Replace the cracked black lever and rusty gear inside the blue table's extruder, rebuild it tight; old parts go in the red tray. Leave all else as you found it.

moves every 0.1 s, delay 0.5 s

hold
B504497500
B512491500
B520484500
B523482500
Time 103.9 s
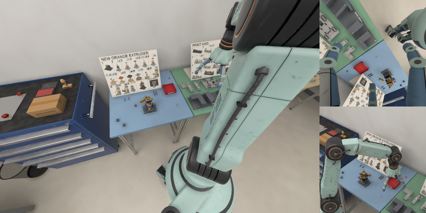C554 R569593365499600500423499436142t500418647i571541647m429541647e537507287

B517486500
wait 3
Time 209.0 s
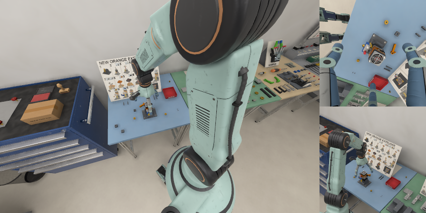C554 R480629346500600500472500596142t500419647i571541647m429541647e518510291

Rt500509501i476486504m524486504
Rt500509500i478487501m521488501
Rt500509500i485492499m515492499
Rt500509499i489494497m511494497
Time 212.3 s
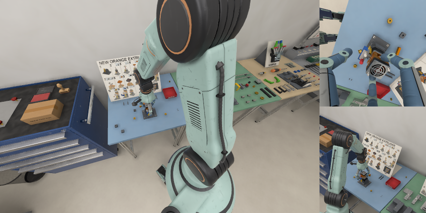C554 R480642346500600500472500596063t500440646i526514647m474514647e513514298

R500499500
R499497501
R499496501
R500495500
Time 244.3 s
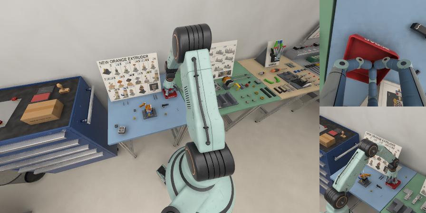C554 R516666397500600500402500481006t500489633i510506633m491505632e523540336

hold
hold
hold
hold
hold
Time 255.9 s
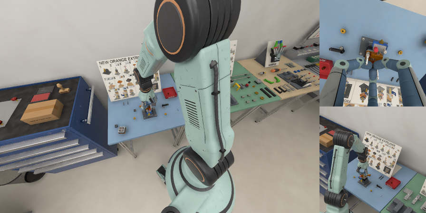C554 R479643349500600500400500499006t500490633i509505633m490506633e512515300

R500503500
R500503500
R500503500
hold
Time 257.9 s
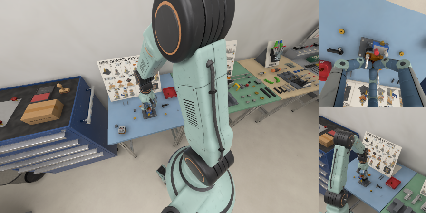C554 R479645349500600500400500499006t500490633i509505633m490506633e511516302

R500499500i502501500
R500496500i501500500
R500491500
R500483500m500499500
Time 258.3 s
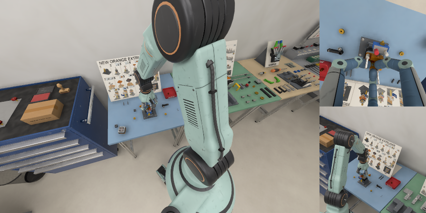C554 R479645349500600500400500499013t500486633i512507632m487508633e511516302

R500478500
R500478500
R500482500
R500490500
hold
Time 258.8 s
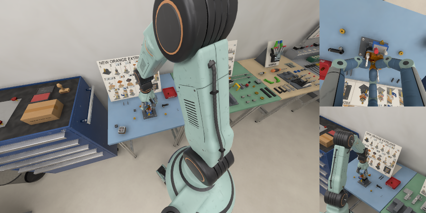C554 R479642349500600500400500499014t500486633i513507633m487508633e513514299

hold
R501500501500499500500t500499500m500501500
R508500504500495500500
R516501508500491500500
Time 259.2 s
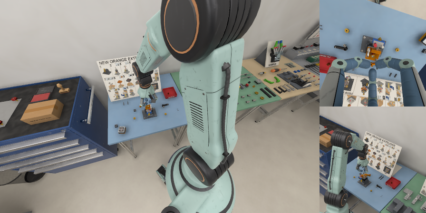C554 R479633349500600500400500499013t500486633i513507633m487507633e516512295

R526503512500485499500
R532506515500480499500m500500499
R532513515500478500500
R529520514501477500500
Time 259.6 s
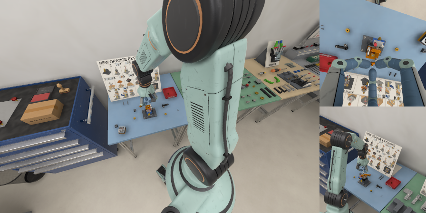C554 R480633350500600500400500496014t500485633i513507633m487508633e516512295

R525527513501477499500
R521532511500478499500
R518536509500478499500
R516535508501480500500
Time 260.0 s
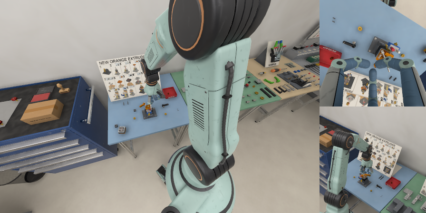C554 R493636356500600499405499469014t500485633i513507633m487508633e519513299

R511528505501486500500
R506521503501492500500
R502512501501496500500
R501504500
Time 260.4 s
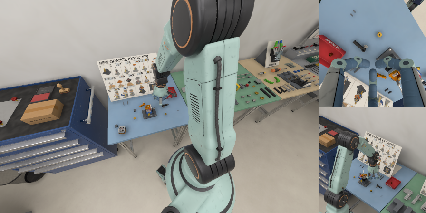C554 R502648361500600499419499442014t500485633i513507633m487508632e518518310

hold
hold
R500506500
R500513500
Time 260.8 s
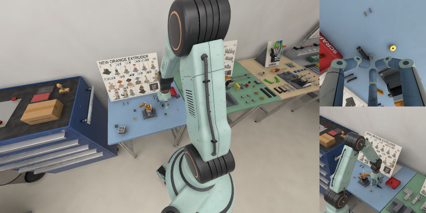C554 R506660362500600500431500428014t500485633i513507633m487508632e518523317

R500515500
R500514500
R500509500
hold
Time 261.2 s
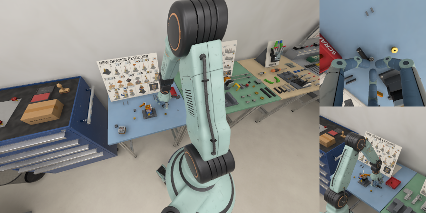C554 R506660363500600500431500428014t500485633i513507633m487508632e517524317

hold
hold
hold
R499501500
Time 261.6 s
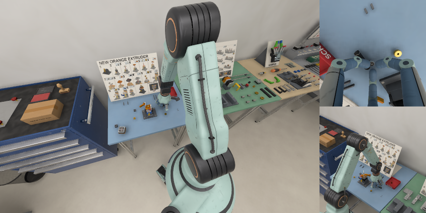C554 R506666362500600500431500428014t500485633i513507633m487508632e516527321

R499502500
hold
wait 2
Rt500505500i496498500m504497500
hold
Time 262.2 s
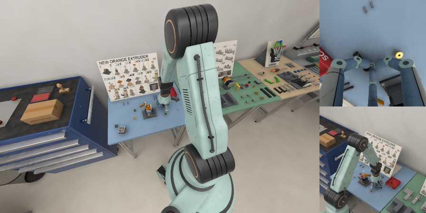C554 R506667362500600500431500428014t500485633i513507633m487508632e516527321

Rt500505500i496498500
Rt500505500i496498500m504498500
Rt500501499i499499499m501499499
Rt500501498i498499498m502499498
hold
R500501500
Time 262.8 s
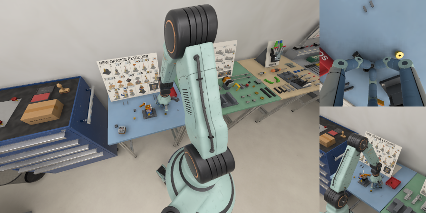C554 R506667362500600500431500428007t500489633i510506633m490506633e516527321

hold
hold
R500498500
R500495500
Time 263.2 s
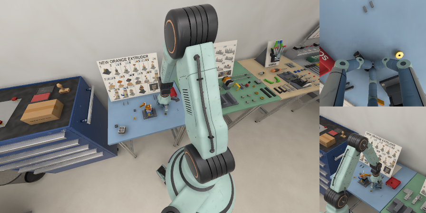C554 R506667362500600500431500428007t500489633i510506633m490506633e516527321

R500494500
R501493500
R501490500
R500488500
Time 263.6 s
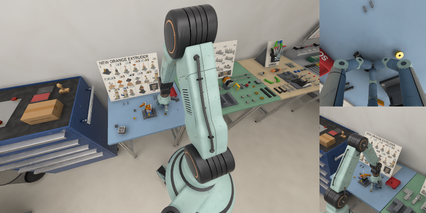C554 R506667362500600500431500428007t500489633i510506633m490506633e516527321

R500492500
R500497500
hold
hold
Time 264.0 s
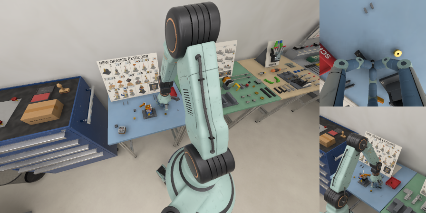C554 R506664362500600500431500428007t500489633i510506633m490506633e517525319

R496496501500509500500
R491491502500519500500
R487487503500527500500
R485484504499533500500
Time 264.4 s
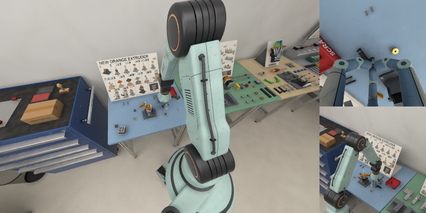C554 R506661362500600500431500428007t500489633i510506633m490506633e517524317

R484483504499536500500
R484483505500537500500
R484483505500537501500
R483483504500537501500
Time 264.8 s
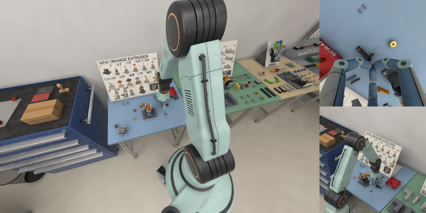C554 R502656363500600500412500453007t500489633i510506633m490506633e517522315

R483485505500537500500
R482488505500537500500
R479492506500537501500
R478497506500537501500
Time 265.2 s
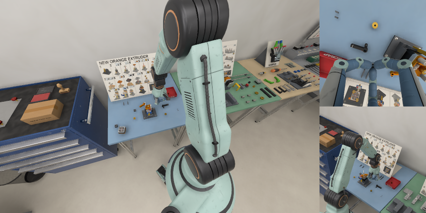C554 R496650365500600500400500500007t500489633i510506633m490506633e515520312

R478503506500537501500
R479508506500537501500
R480512506500538501500
R481515505500537500500
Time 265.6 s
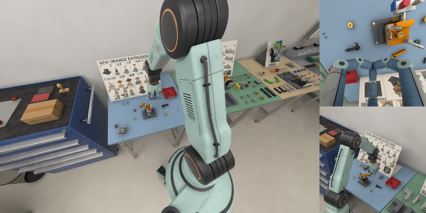C554 R487644367500600500415500553007t500489633i510506633m490506633e513520311

R482515505500536500500
R482515505500537501500
R482515505500537501500
R483514505500534501500
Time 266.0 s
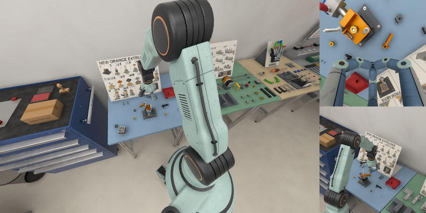C554 R477648370500600500464500593007t500489633i510506633m490506633e508524314

R487513504501525501500
R492511502501515500500
R497507500500507500500
hold
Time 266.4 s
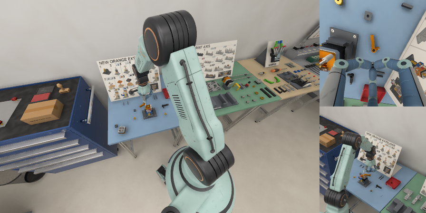C554 R469655372500600499519501598007t500489633i510506633m490506633e503531319

hold
hold
R500505501
R499510501
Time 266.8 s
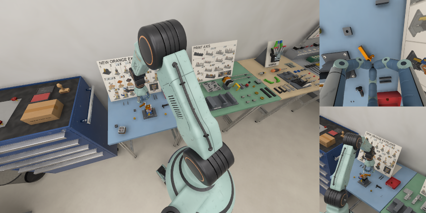C554 R466659373500600500538500592007t500489633i510506633m490506633e500534321

R499512501
R500510500
R500506500
hold
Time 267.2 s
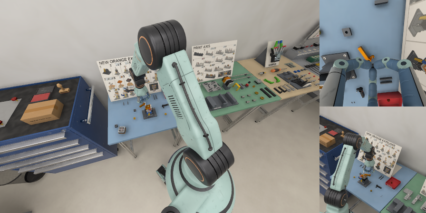C554 R466660373500600500538500593007t500489633i510506633m490506633e499535321

R500500500
hold
hold
R500501500
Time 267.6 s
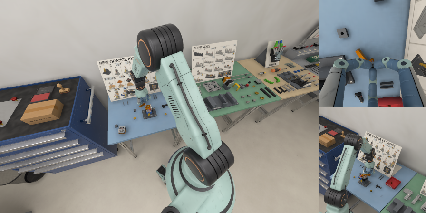C554 R466664373500600500538500593007t500489633i510506633m490506633e498537323

R500502500
R500503500
R500503500
R500502500
R500502500
R500502500
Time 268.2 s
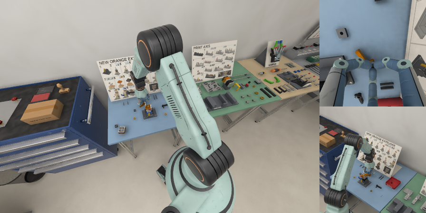C554 R466664373500600500538500593007t500489633i510506633m490506633e498537323

R500502500
R500502500
R500502500
hold
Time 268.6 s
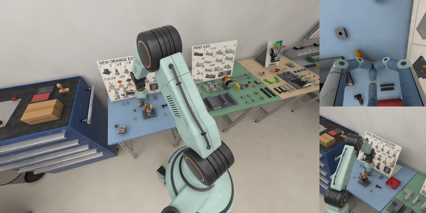C554 R466665373500600500538500593007t500489633i510506633m490506633e498538324

hold
hold
hold
Rt500501500i499499499m501499499
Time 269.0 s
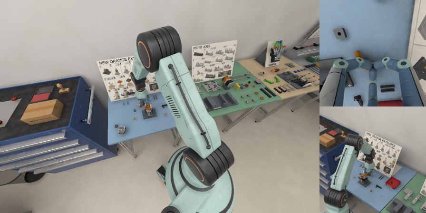C554 R466666373500600500538500593007t500489633i510506633m490506633e498539324

Rt500501500i499500500m501500500
Rt500498500i502501500m498501500
Rt500497500
hold
Rt500498500
R500498500
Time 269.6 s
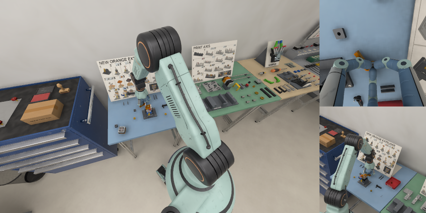C554 R466666373500600500538500593007t500489633i510506633m490506633e498539324

R500493500
R500488500
R500483500
R500485500
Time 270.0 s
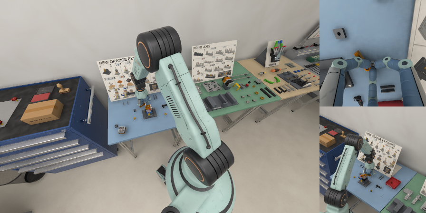C554 R466666373500600500538500593012t500486633i512507633m488507633e498539324

R500492500
hold
hold
R509493499500496500500
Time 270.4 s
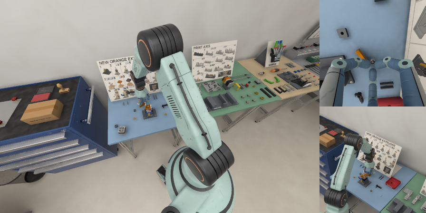C554 R466661373500600500538500593012t500486633i512507633m488507633e499536322

R519484498500492500500
R529476497500488500500
R536472496500484500500
R542473496500482499500
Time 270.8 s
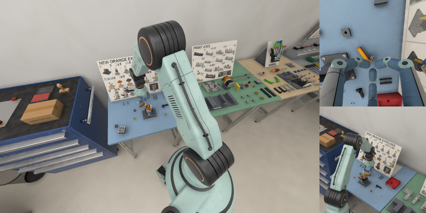C554 R466659373500600500538500593012t500486633i512507633m488507633e499535321

R545480496500482499500
R548492496500482499500
R548503496499481499500
R544516496499482499500
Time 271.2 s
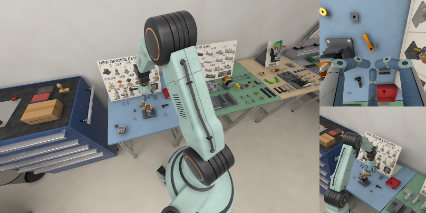C554 R480648372499600500517500598012t500486633i512507633m488507633e507526316

R538526497500483499500
R526528498500487499500
R514523499500492499500
R507514499
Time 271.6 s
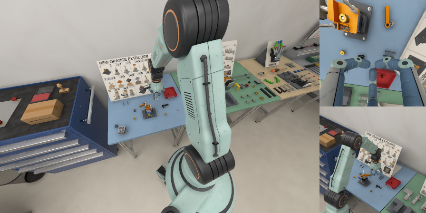C554 R500646371499600500489500599012t500486633i512507633m488507633e517520312

hold
hold
R500500500500499500500
R500500500
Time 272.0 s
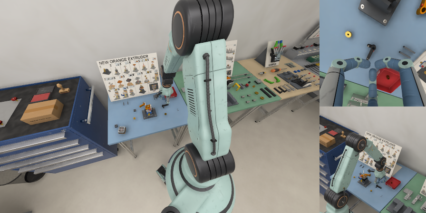C554 R510657370500600500473500596012t500486633i512507633m488507633e520524318

R500500500500500500500
Rt500500505i493496503m506497504
Rt500499507i503502507m498501507
Ri504503507m497502507
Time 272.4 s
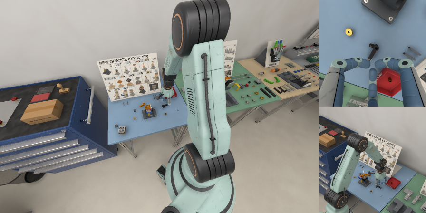C554 R511657370500600500472500596012t500486633i512507633m488507633e520524319

Rt500499504i509505508m491505508
Rt500499502i508505507m492505507
Ri507504506m493504506
Rt500499501
Rt500496504
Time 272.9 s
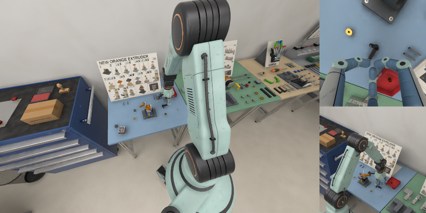C554 R511657369500600500472500596013t500485639i512507639m488507639e520524319

Rt500493505
hold
hold
R499507499500499500500
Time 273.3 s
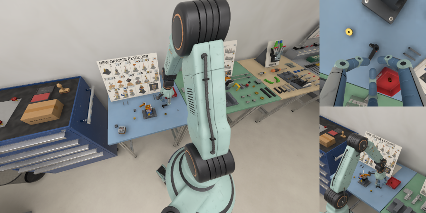C554 R511657370500600500472500596026t500484641i520512646m480512646e520524319

R499514499500498500500
R499517500
R500516500
R500510500
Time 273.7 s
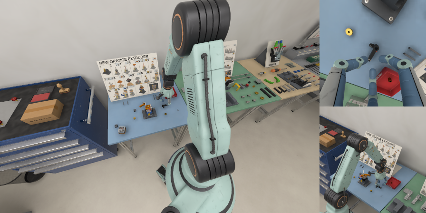C554 R511657369500600500472500596032t500478646i521512646m479512646e520524319

hold
hold
Rt500502501i498499501m502499501
hold
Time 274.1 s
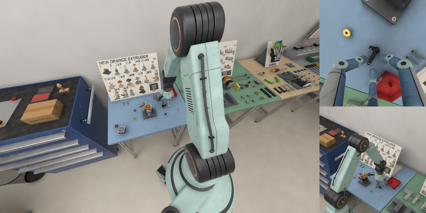C554 R510663369500600500470500596032t500477646i521512646m479512646e519528323

hold
Rt500503500i498499500m502499500
Rt500503500i498499500m502499500
Rt500503500m502499500
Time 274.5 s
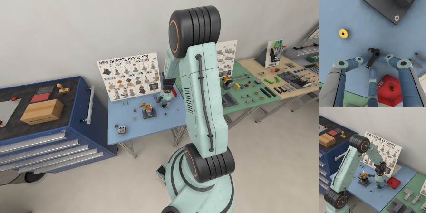C554 R510665369500600500470500596032t500477647i521512647m479512647e519528323

Rt500504500i498499500m502499500
Rt500504499i498499500m502499500
Rt500504499i498499500m502499500
Ri498499500m502499500
Ri498499500m502498500
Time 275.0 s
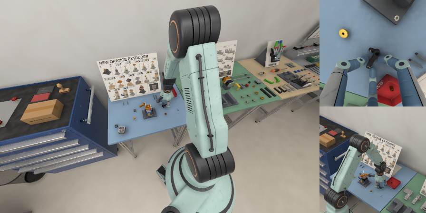C554 R510665369500600500470500596025t500482647i518511647m482511647e519528323

Ri498498500m502498500
Rt500502500i498498500m503498500
Rt500503500i497498500
Rm503497499
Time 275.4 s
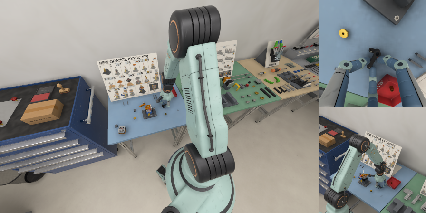C554 R510665369500600500470500596020t500485647i517510647m484510647e519528323

Rt500503499i497497499m504496498
Ri496496498
Ri497495498m503495498
Rt500502498m503495498
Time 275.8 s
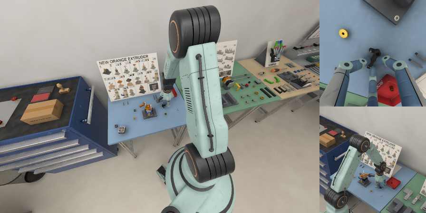C554 R510665369500600500470500596016t500486647i514509648m486509648e519528323

Rt500501498m503495498
hold
hold
R500498500
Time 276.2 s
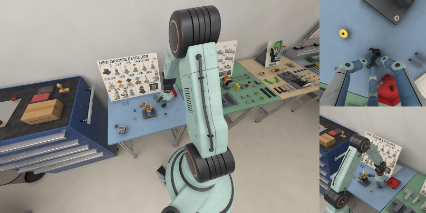C554 R510665369500600500470500596013t500486647i512508647m487508647e519528323

R500495500
R500491500
R500487499
R500485499
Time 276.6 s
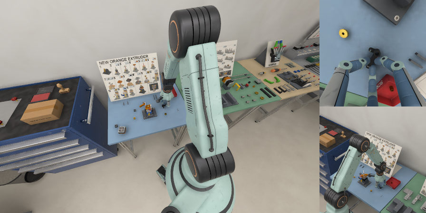C554 R510665369500600500470500596012t500484647i511506647m489506646e519528323

R500486500
R500492501
hold
R500500500
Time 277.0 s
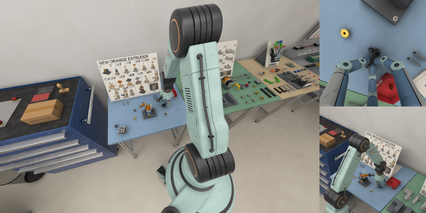C554 R510662369500600500470500596012t500484647i511506647m489505646e519526321

hold
R500500500500498500500
R502499504500491500500
R503498509500483500500
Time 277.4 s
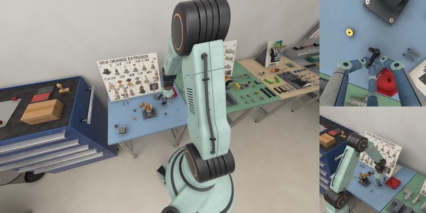C554 R510657369500600500470500596012t500484647i511506647m489505646e520524319

R504496515500474500500
R506495520500467500500
R507495521500463500500
R506495521500462499500
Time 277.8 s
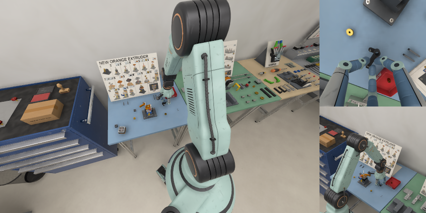C554 R511657370500600500465500594012t500484647i511506647m489505646e520524319

R506496521500462499500
R507498521500462500500
R507499522501462500500
R506499522501462500500
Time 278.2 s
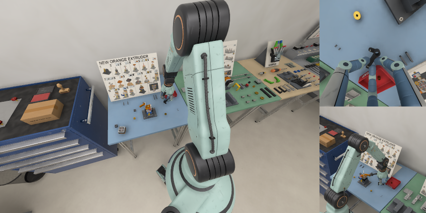C554 R513656377500600500431500573012t500484647i511506647m489505646e522526322

R506499521500462500500
R507499521500462499500
R507498521501464499500
R505499519501468500500
